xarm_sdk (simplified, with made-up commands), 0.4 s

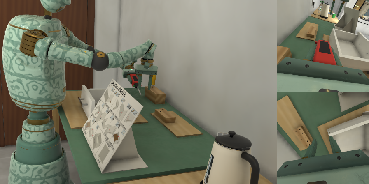R 595 -65 204, -3 -2 -100, -98 -20 3, 41. L 541 252 147, 29 -90 -32, -95 -32 4, 42. Base. Camera 544 -1665 644, 1 96 -28, 100 1 7
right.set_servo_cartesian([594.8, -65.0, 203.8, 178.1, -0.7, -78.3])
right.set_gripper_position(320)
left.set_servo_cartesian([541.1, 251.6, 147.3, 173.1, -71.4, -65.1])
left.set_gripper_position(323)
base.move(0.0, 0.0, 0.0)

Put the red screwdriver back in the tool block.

right.set_servo_cartesian([595.0, -65.7, 203.7, 178.1, -0.7, -78.3])
left.set_servo_cartesian([541.0, 251.6, 148.1, 173.2, -71.5, -65.1])
left.set_gripper_position(244)
base.move(34.4, -26.9, -3.7)
